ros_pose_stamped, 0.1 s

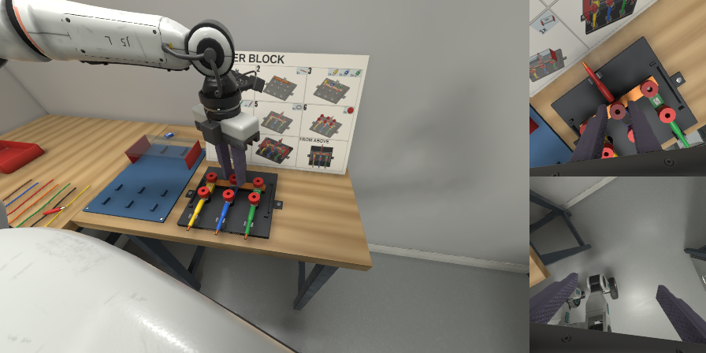R 331 -328 185, 0 0 -100, -36 -93 0, 128. L 388 232 54, -1 0 -100, -19 -98 0, 33. Base. Camera 143 35 365, 63 30 -71, 43 -90 0
right_pose: {position: {x: 0.3311, y: -0.3275, z: 0.1852}, orientation: {x: -0.983, y: 0.185, z: 0.000, w: 0.000}}
right_gripper: {position: 0.1280}
left_pose: {position: {x: 0.3875, y: 0.2321, z: 0.0540}, orientation: {x: 0.996, y: -0.093, z: -0.003, w: 0.001}}
left_gripper: {position: 0.0331}
base: {forward: 0.0000, left: 0.0000, turn_left: 0.000}

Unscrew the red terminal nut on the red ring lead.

left_pose: {position: {x: 0.3874, y: 0.2321, z: 0.0539}, orientation: {x: 0.996, y: -0.093, z: -0.002, w: 0.000}}
left_gripper: {position: 0.0001}
base: {forward: -0.0002, left: 0.0000, turn_left: 0.000}
